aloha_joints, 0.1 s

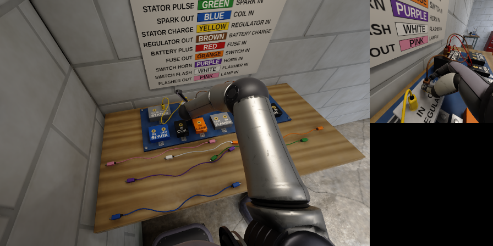R joints 108 14 23 79 52 57 12, 672 -217 67, 75 3 -67, 12 -99 9, 2, tips 15 28 104, 13 48 106, 6 38 53, -8 36 47. Torso joints 797. Base. Head -14 52. Camera 122 -20 613, 60 -15 -78, -25 -97 0
[1.887, 0.239, 0.398, 1.380, 0.912, 0.991, 0.205, 0.03, 0.015, 0.028, 0.104, 0.013, 0.048, 0.106, 0.006, 0.038, 0.053, -0.008, 0.036, 0.047, 0.797, 0.000, 0.000, 0.000, -0.248, 0.899]

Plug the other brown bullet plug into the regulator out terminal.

[1.894, 0.263, 0.368, 1.411, 0.806, 0.924, 0.227, 0.00, 0.015, 0.054, 0.093, 0.019, 0.022, 0.092, 0.006, 0.038, 0.053, -0.008, 0.036, 0.048, 0.796, 0.000, 0.000, 0.000, -0.248, 0.899]
